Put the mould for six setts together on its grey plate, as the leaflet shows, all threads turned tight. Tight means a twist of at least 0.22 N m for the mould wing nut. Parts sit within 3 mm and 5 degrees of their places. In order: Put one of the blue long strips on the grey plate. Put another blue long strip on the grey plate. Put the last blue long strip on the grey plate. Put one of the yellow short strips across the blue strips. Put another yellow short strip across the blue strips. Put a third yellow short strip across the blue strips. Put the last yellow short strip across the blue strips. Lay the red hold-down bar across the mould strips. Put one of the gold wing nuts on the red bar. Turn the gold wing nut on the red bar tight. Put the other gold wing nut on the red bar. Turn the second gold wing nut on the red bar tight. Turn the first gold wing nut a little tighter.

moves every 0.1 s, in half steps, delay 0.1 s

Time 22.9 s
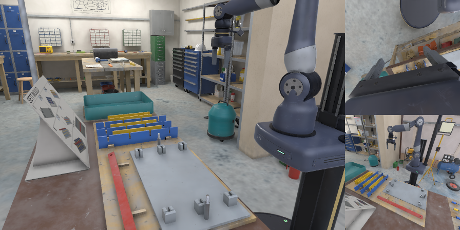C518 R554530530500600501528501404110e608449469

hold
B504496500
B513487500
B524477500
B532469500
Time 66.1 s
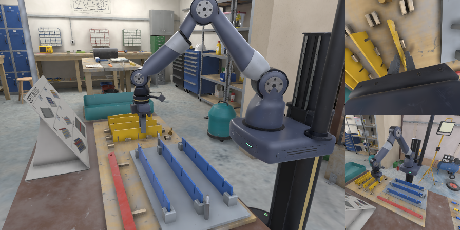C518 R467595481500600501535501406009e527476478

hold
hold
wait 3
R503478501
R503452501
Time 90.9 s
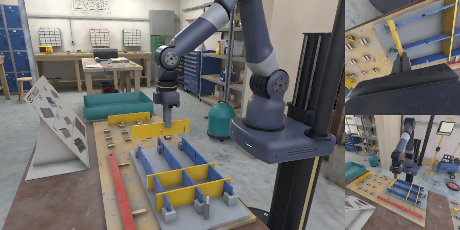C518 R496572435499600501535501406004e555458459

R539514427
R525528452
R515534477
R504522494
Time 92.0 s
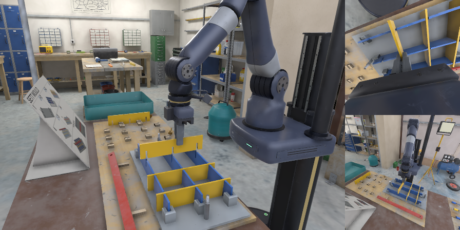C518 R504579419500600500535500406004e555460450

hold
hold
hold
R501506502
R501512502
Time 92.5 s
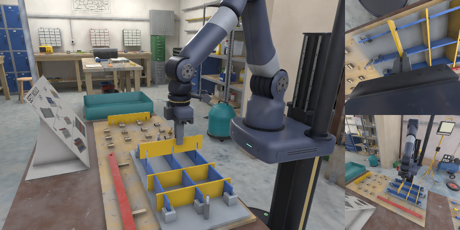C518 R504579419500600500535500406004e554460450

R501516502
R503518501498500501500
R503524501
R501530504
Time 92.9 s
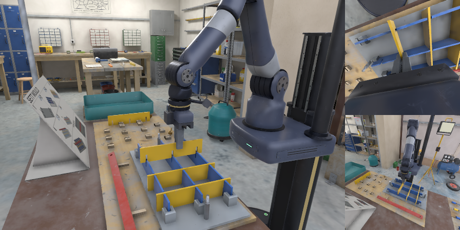C518 R504583419499600500535500406004e553461449

R501534502
R501532502
R501528502
R501526502
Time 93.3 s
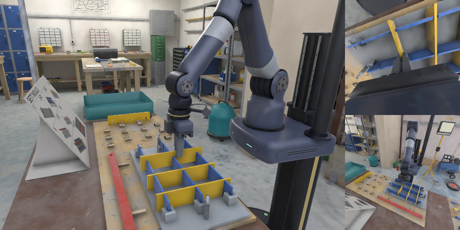C518 R504590419499600500535500406004e549464447

R501514502
R501504502
hold
hold
R501500502500500500518
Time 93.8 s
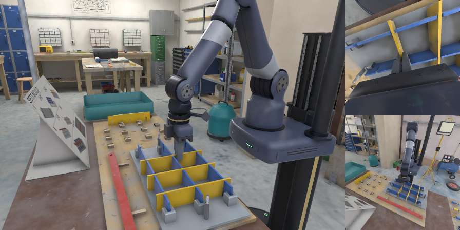C518 R504593419500600500535500406004e547466446

hold
hold
hold
hold
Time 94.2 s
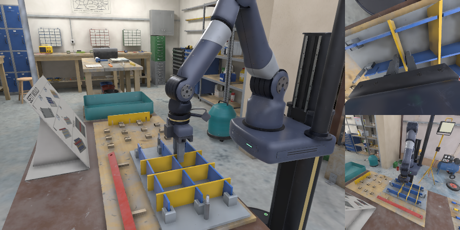C518 R504593419500600500535500406022e546466445

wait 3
R501478502
R500456504
R490440523
R478438545
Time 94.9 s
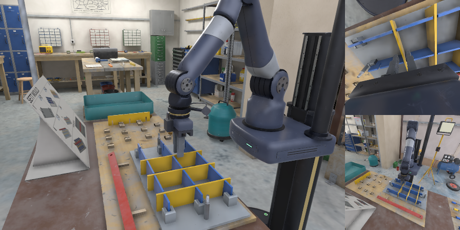C518 R504587420499600500535500406022e549464447

R465458571
R458486587
R452498593
R453498595
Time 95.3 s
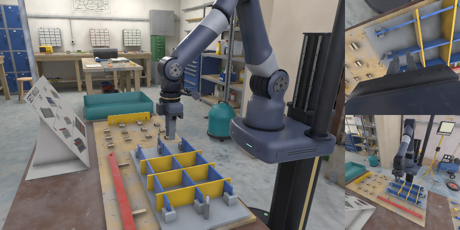C518 R495580438500600499535499406022e550460459

R453500597
R453500595
R454500592
R454498592
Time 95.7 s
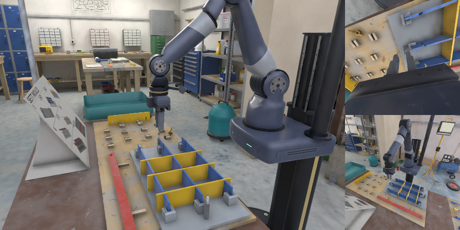C518 R485580459500600499535499406022e544462467

R453498595
R454500592
R454500592
R452500593
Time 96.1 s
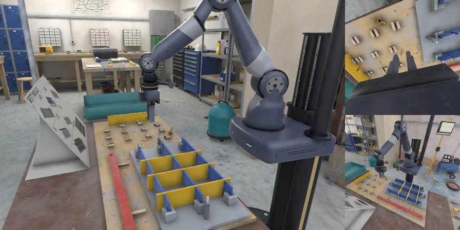C518 R474580480500600499535500406022e538466477

R454500592
R452500593
R452498593
R454498592
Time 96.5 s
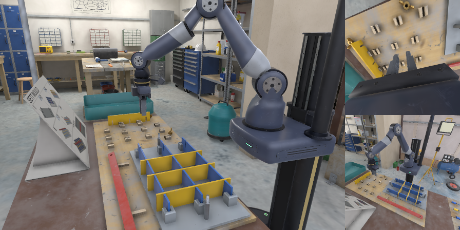C518 R464580500500600500535500406022e532473486

R453498595
R454502592
R455510590
R459520582
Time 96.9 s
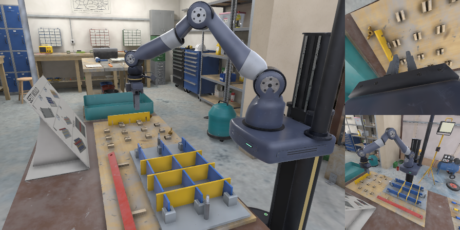C518 R454581520500600500535500406022e525483497

R472530556503500501500
R487534528
R495522510
hold
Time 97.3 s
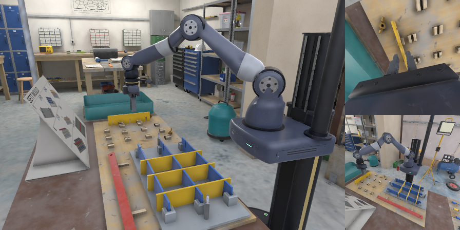C518 R449587529500600500535500406022e520491502

hold
hold
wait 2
R503498497
hold
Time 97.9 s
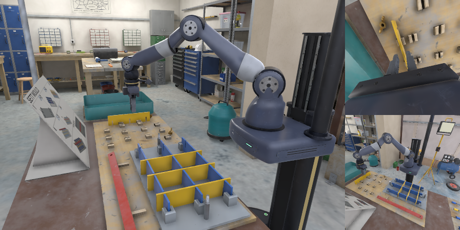C518 R449587529500600501535501406022e520491501

hold
hold
R502514499
R502528499
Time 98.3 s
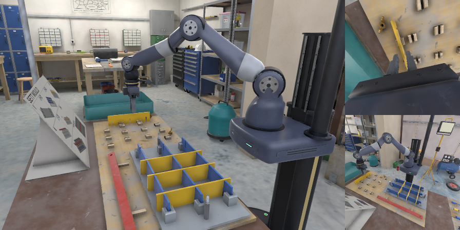C518 R450588528500600501535501406022e520491501

R502536499
R502530499
R504518499
hold
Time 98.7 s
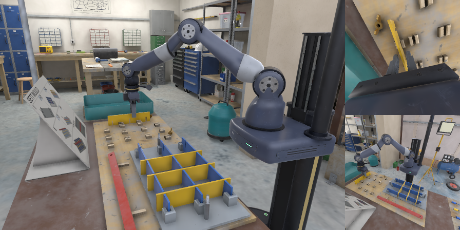C518 R450595528500600501535501406022e518494502

R502498499
R503498501500500500478
hold
hold
hold
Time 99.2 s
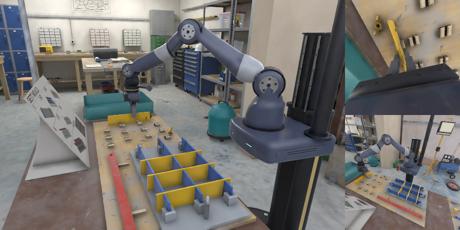C518 R450595528500600501535501406013e518494502

hold
hold
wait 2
R502478499
R502452499
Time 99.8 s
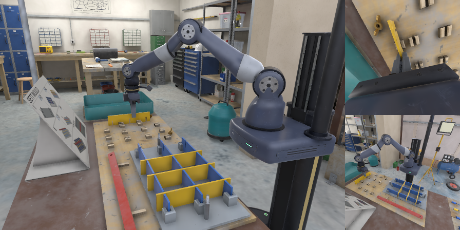C518 R450594528500600501535501406004e518494502

R502424499
R504408494
R516412470
R532432443
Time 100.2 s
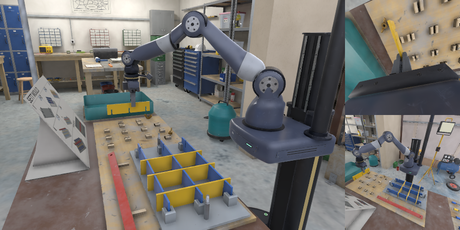C518 R450578527500600501534501406004e522487500

R545464421
R549490411
R554498405
R554498405
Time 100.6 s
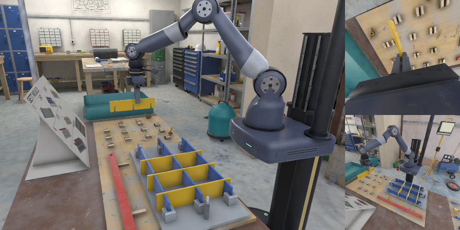C518 R459572510500600501535501406004e531474491

R552498407
R551498410
R552498407
R554498405
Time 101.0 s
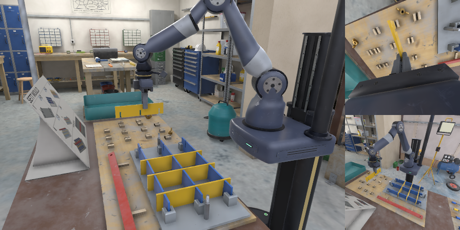C518 R472572486499600501535501406004e541464479

R552498407
R551498408
R551500410
R552500407
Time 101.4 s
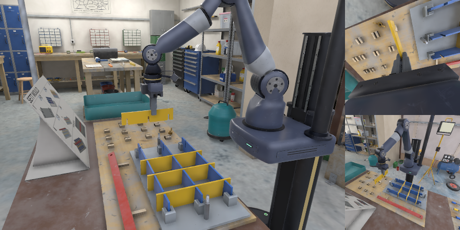C518 R483572466499600501535501406004e548460470

R552498407
R549500411
R549506415
R542516426
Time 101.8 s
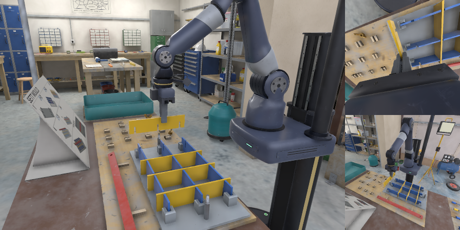C518 R492572448499600501535501406004e553458465

R526528451
R513534478
R504522494
R502506499
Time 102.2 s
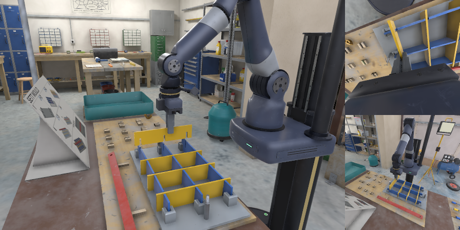C518 R497578439500600501535501406004e553459459

hold
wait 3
R499500503
R500500504
hold
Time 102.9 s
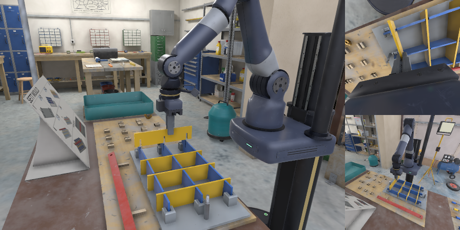C518 R497579439500600500535501406004e552459459

hold
hold
R500506500
R500512500498500501500
R501516502
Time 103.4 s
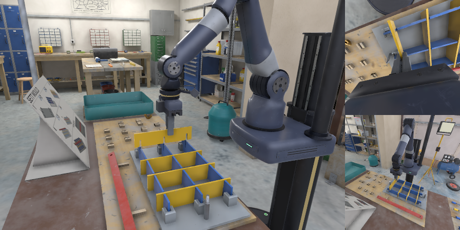C518 R497580439500600500535500406004e551459459

R501520502
R503526501
R503530501
R501530502
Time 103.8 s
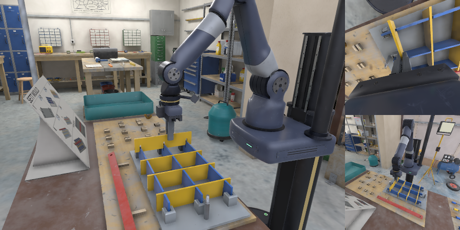C518 R497586439500600500535500406004e547462458

R500530500
R500530500
R501526502
R501516502
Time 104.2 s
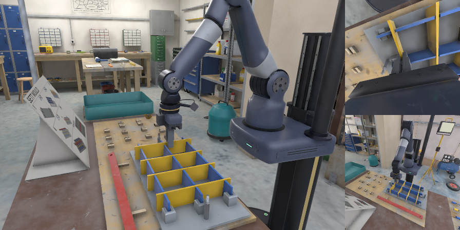C518 R497593439500600500535500406004e543465456

hold
hold
R501498502
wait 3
R501500502500500500518
hold
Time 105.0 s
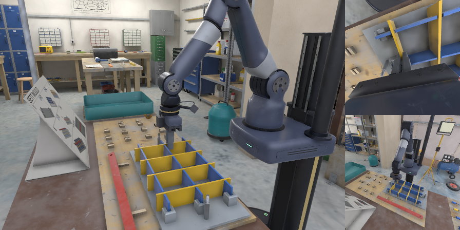C518 R497593439500600500535500406007e542465456

hold
hold
hold
hold
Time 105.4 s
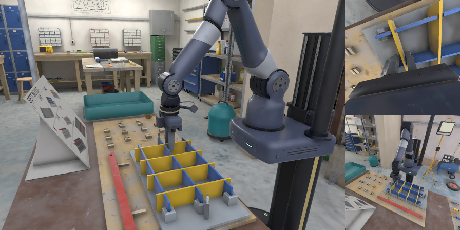C518 R497593439500600500535500406022e542465456

R502476499
R499452498500498500514
R491438488500488500500
R483440479500478500500
R478462470500468500500
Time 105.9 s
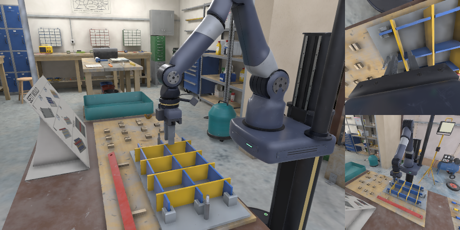C518 R495583437500600500540500408036e549461457

R474486465500462500500
R471500462500462500500
R470500460500462500500
R471500462500462500500
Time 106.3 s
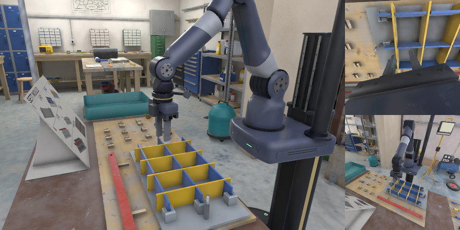C518 R489580429500600500563500423036e545464453

R471500462500460500500
R471498462498460501500
R471498462498462501500
R471498462500462500500
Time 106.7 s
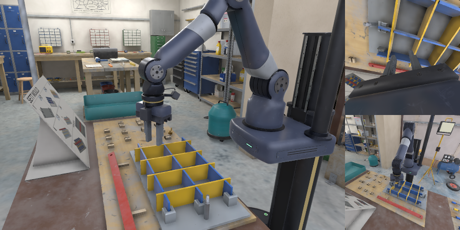C518 R484580422500600500581500442036e542467450

R471500464500462500500
R471500464499462503500
R471498462499462503500
R473498463500462500500
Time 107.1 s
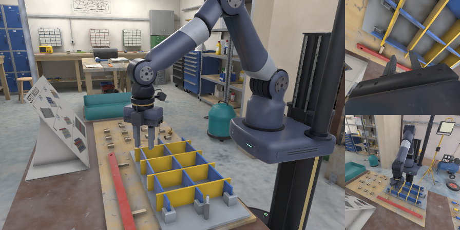C518 R476580412499600500596501471036e537473444

R471500464500462500500
R471498462500462500500
R472498461500462500500
R471498462498462501500
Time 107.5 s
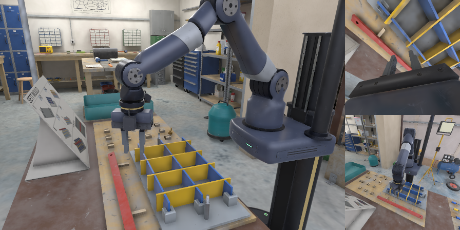C518 R470580405500600500600500496036e534478441

R471502464499462503500
R474518465501464502500
R475536467500466500500
R484546480498478501500
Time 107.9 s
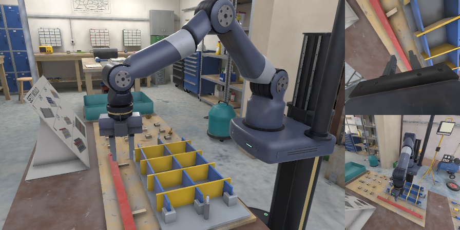C518 R464581396499600500597501525036e529486436

R493548492498490501500
R500528500
hold
hold
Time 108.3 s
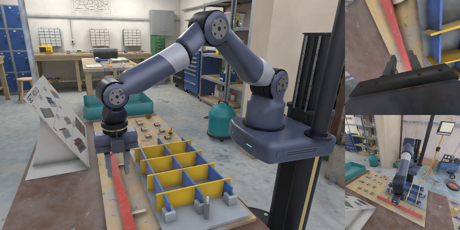C518 R461591393499600500594501535036e525493433

R501498502
R501502502
R501512502
R500524500
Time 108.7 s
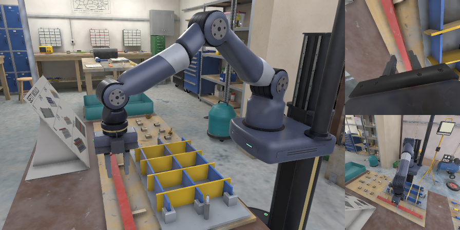C518 R461591393499600500594501535036e525493433

R500532500
R501536502
R501534502
R501528502
